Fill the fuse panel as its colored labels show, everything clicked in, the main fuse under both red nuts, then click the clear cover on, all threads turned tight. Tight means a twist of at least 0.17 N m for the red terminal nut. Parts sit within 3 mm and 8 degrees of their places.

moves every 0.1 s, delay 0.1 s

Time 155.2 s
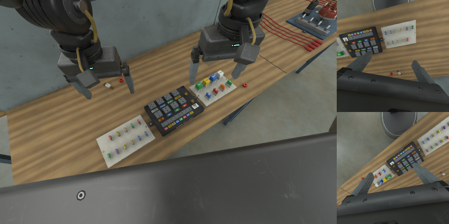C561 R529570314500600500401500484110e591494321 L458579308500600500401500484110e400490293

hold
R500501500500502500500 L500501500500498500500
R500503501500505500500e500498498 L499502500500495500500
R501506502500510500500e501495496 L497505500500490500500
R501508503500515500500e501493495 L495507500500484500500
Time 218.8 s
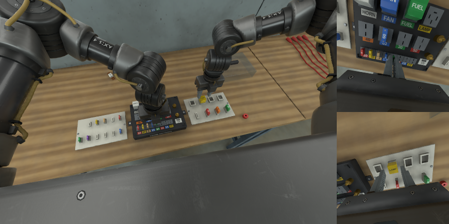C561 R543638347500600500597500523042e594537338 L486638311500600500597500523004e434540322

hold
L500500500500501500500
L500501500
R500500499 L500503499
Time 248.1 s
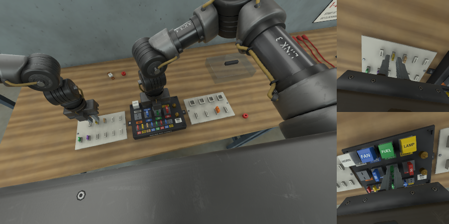C561 R486637325500600500597500523008e538539340 L413644316500600500597500523019e366542294

L501507500
R501498500 L500505500
L500503500
hold
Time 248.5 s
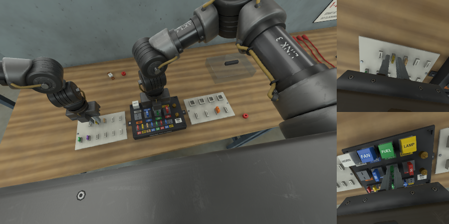C561 R486637325500600500597500523008e538539340 L413647316500600500597500522019e367544294

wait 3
R501498500500500500510 L501500500500500500481
hold
hold
R500500500
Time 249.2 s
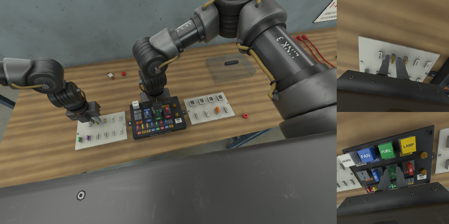C561 R486637326500600500597500523018e538539340 L413647316500600500597500522019e367544295

hold
L500500500
R500496499 L500496500
R500488499 L500489500
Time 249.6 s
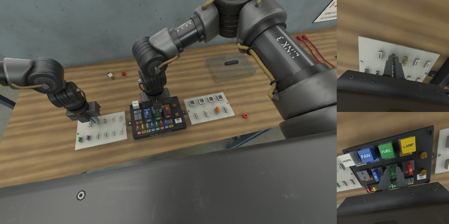C561 R486637326500600500597500523018e538539340 L413647316500600500597500522004e367544295

R505477500 L503477500
R515467501 L510465499e505473501
R530469503 L523463499
R546484504 L539473498
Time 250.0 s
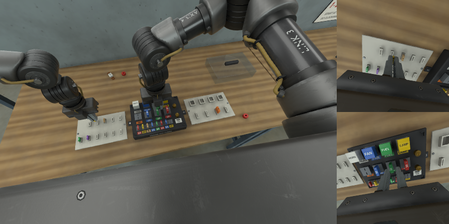C561 R489628326500600500597500523018e542532340 L415638316501600501597499523004e368538294

R554500505499500500505e548495504 L550486499
R557507506 L554494500
R555508506 L554497499
R555508504500500499500 L554498498e549497528
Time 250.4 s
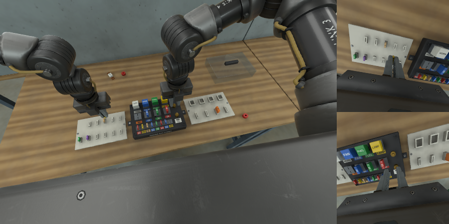C561 R509625328499600500597501523023e561529342 L433631316500600500597500523004e381532304

R555507503 L555498497e554497526
R556507504 L555498498
R556508505 L554498499
R556509505 L555498499
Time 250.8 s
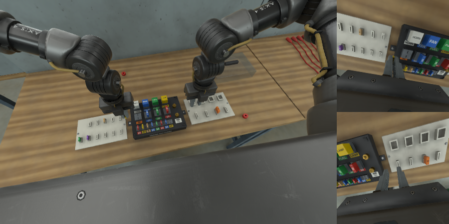C561 R531628330500600500597500523023e584531340 L455630316500600500597500523004e402532316

R553510505 L554497499
R551513503e549509478 L554497498
R539516502 L554498498
R521518502 L555499498e553500502
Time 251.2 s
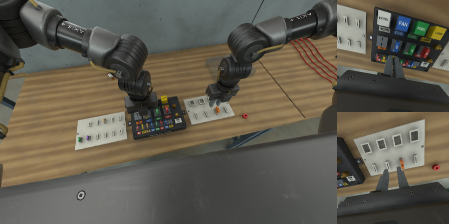C561 R554633332500600500597500523023e607536332 L478629315500600500597500523004e424532321

R506515501 L549505499e550503499
R500507501 L538516500e540513499
L524522499
L511520499
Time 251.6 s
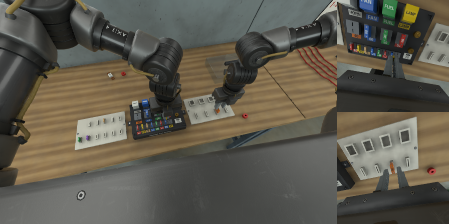C561 R559638332500600500597500523023e612539329 L498631315500600500597500523004e444534321

L502512500
L499505500
hold
hold
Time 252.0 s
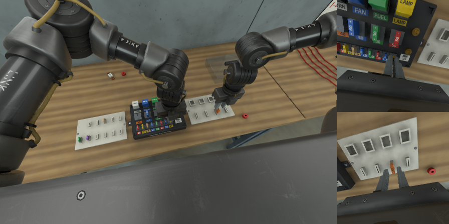C561 R559638332500600500597500523023e612540329 L501637314500600500597500522004e448539321

hold
L500501500
L500502501500499500500
L500504500
L500505500
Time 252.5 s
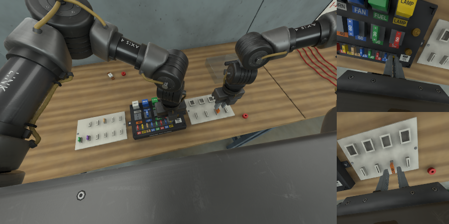C561 R559638332500600500597500523023e612539329 L501638315500600500597500523004e447540321

L500508500
L500511500
L500515500
L500518500
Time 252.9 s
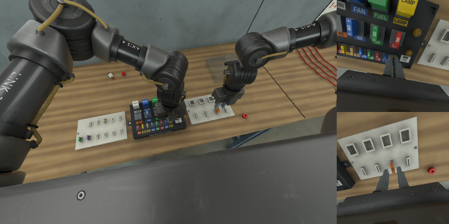C561 R559638332500600500597500523023e612540330 L501639315500600501597500523004e448541322

L500517500
hold
hold
R500504501 L500508500
R499507501 L500502500
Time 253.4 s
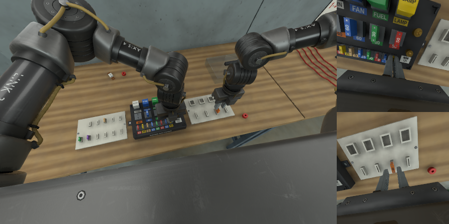C561 R559638332500600500597500523023e612540330 L501640315500600501597500523004e448542322

R499511501 L500500500
R500512501 L500499500
R500511500
R500508499
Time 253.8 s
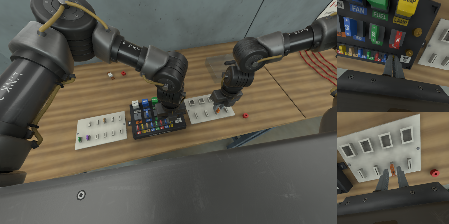C561 R559643332500600500597500523023e611542330 L501640314500600500597500523004e448542321

R500504499
hold
R500500500
hold
R500500500500500500477 L500498500500500500510
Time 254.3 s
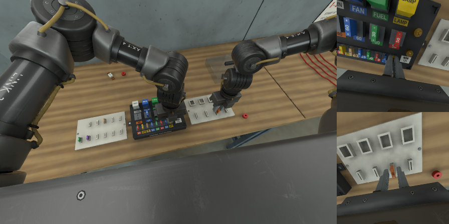C561 R559645332500600500597500523023e611544330 L501640315500600500597500523004e448542321

L500498500500500500509
hold
hold
R500499500 L499499500
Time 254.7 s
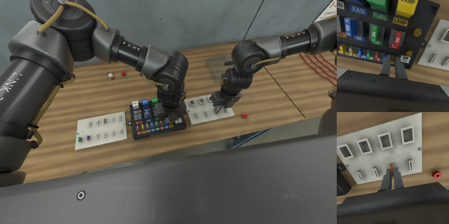C561 R559645332500600500597500523008e611544330 L501639315500600500597500523013e448541321

R500492500 L499493500
R499481500 L496484499
R495465499 L484474498
R488455498e494466499 L471470496
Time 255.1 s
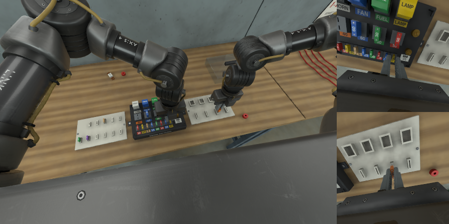C562 R559639332500600500597500523008e611542330 L500635314500600500597500523013e446539321

R470461496e475468509 L456477496
R453476494e455477519 L446488495
R443490494e443489524 L443495496499500500500e447491496
R441497494e439495522 L442497496e446492492
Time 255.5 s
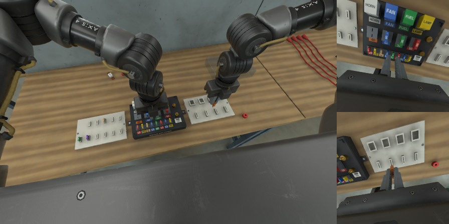C561 R545625330500600500597499523008e602530333 L481626313500600501597500523013e430531321

R441501493e438499518 L444497495e445494489
R442501492e438500513 L445497494e444496486
R442500492e439500509 L444496495e444496481
R440500492e440501504 L442497495e443497477
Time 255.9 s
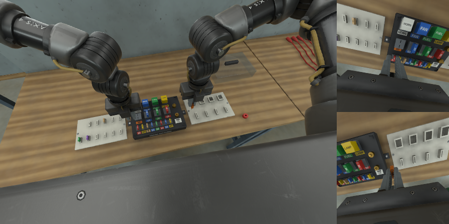C561 R521626327501600500597499523008e576529341 L458625311500600500597500523013e407529316

R440501492e441503500 L442497495e443498472
R441500493e443503497 L443497495e444498467
R442500493e444502493 L444496495
R442500493 L445496494
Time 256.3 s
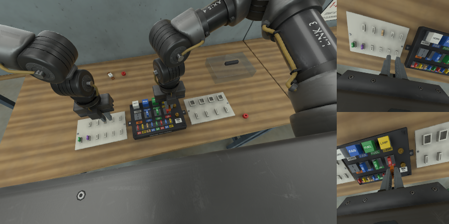C561 R497626324501600500597499523008e551529341 L434624309501600500597499523013e383527305

R442500493 L446496495
R442501493 L449498496
R447507493 L463504497
R457514494 L481509498
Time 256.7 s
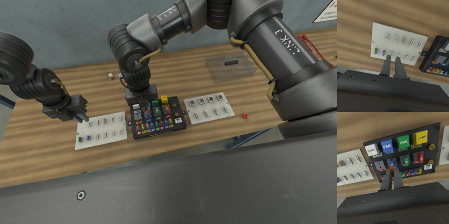C561 R472626321501600500597499523008e528531336 L413623307500600500597500523013e363529287

R476517498 L495508500
R492516500 L500503501
R501510501
R502504500
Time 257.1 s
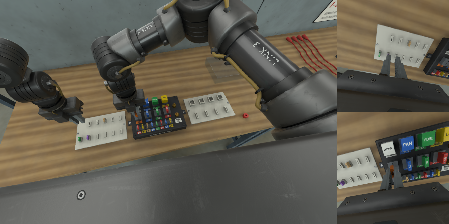C561 R463633320500600500597500523008e517537331 L409626306500600500597500523013e359531283

hold
hold
hold
hold
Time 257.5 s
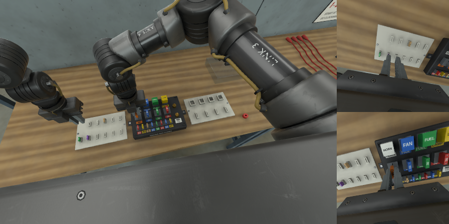C561 R463633320500600500597500523008e517538332 L409626306500600500597500523013e360531284

hold
hold
R500501500
R501502501
R501503501
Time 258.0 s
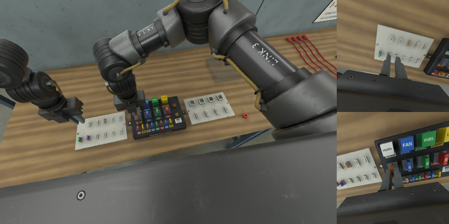C561 R463633320500600500597500523008e517538332 L409625306500600500597500523013e360531284

R501504500
R500507500
R500509500
R500511500
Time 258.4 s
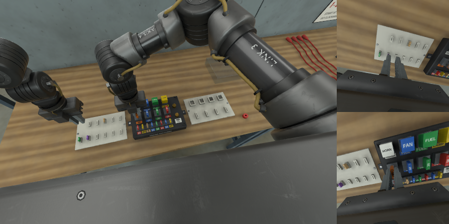C561 R463635320500600500597500523008e517539332 L409625306500600500597500523013e359531284

R500512500
R501515500
R501517500
R501514500
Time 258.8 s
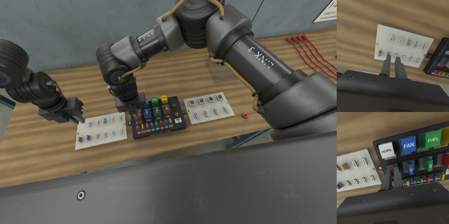C561 R463637321500600500597500523008e516541332 L409625307500600500597500523013e359531284

hold
hold
R500508500
R500502500
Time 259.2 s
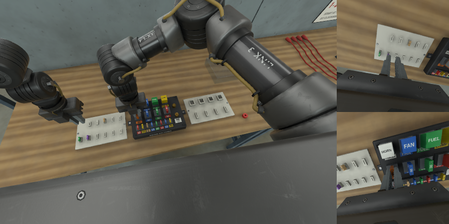C561 R463637321500600500597500523008e516541333 L409626307500600500597500523013e359531284

R500500500
R500499500
R500498500
hold
hold
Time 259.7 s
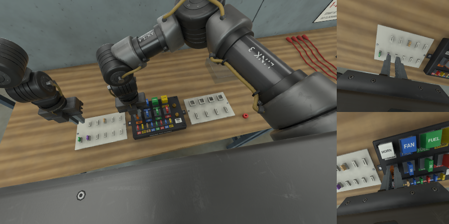C561 R463637320500600500597500523008e517541332 L409625306500600500597500523013e360531284

R500498500500500500510 L500493503500499500500
R500497500 L500487509500496500500
R500491500 L498489523500490500500e505490504
R502483500 L496496536500485500529e510495511
R509472502e511475502 L495500544500481500500e514498516
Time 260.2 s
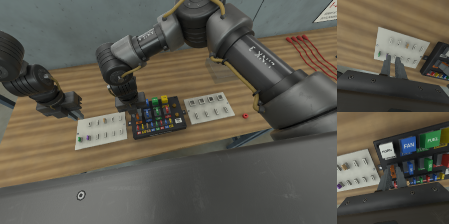C561 R463636320500600500597500523018e517540332 L409622311500600500595500530013e361528284

R519464504 L496501547500480500500
R534472505 L496501546500480500500
R547484507 L496501546501480501500
R554495508 L496501545501481501500
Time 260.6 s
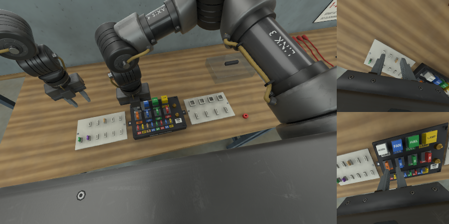C561 R471623322500600501597500523018e525529334 L407622330501600499584500555042e367529291

R555499509 L496502543500482500500
R554501509 L497507530500487500500
R554500509e553496508 L498511517501493500500
R554500508e554496505 L499508506
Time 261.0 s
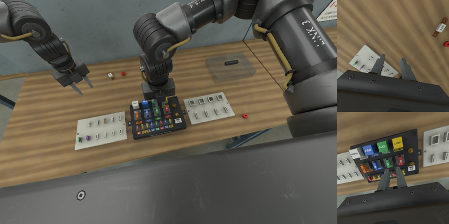C562 R493622325500600500597500523018e546528340 L405623346500600499568501574042e374531299

R555500507e555497502 L499503501501499500500
R555500508e554497498
R554501509
R554501509
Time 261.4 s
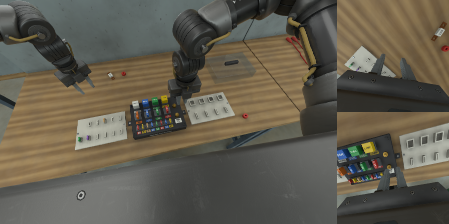C561 R516622329500600500597500523018e569526341 L405626348500600500566500575042e375533300

R554500508
R552500508
R548501507
R534506505
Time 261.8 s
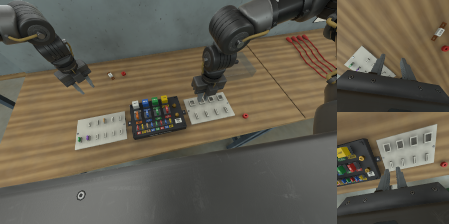C561 R538622332500600500597500523018e593527336 L405626348500600500566500575042e374533300

R518510503
R505508502
R500503501 L499500500
Re499496500
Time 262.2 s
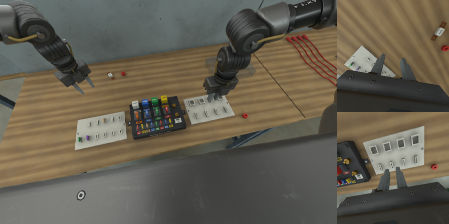C561 R547625334500600500597500523018e602530333 L405625348500600500566500575042e374533300

hold
hold
B501500499
B509500489
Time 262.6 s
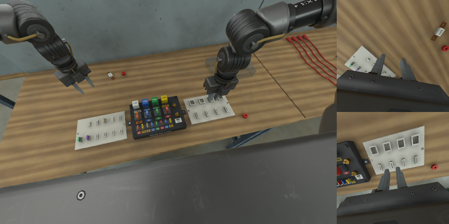C561 R547625334500600500597500523018e602529333 L405625348500600500566500575042e374533300

B522499472
R501501502 L502501503 B533499456
B537498451
B532499459
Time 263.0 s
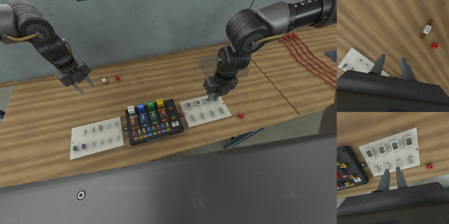C561 R548624335501600501597499523018e602529335 L405625348501600501566499575042e375533301

B520499474
hold
L497497492501500500500
R498497493
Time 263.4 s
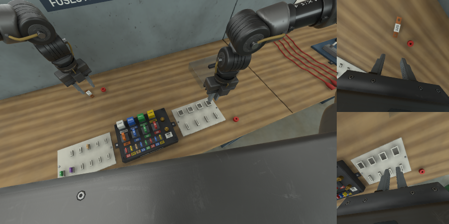C562 R547626333500600499597500523018e602529330 L405626346500600499566501575042e374532297

hold
hold
hold
hold
